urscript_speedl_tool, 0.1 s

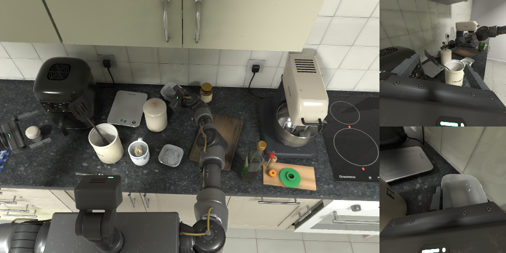R -101 1176 956, -68 47 56, 48 -29 83, 4. L -550 925 601, 85 7 52, 47 30 -83, 110. Base. Camera 1223, 1 84 55, 100 -2 0

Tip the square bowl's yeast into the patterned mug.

speedl(in_tool([-0.020, -0.013, 0.014, 0.00, 0.00, 0.00]), a=5) # right
rq_move(255) # right
speedl(in_tool([0.000, 0.000, 0.000, 0.00, 0.00, 0.00]), a=5) # left
rq_move(0) # left
set_base([0.000, 0.000, 0.00])
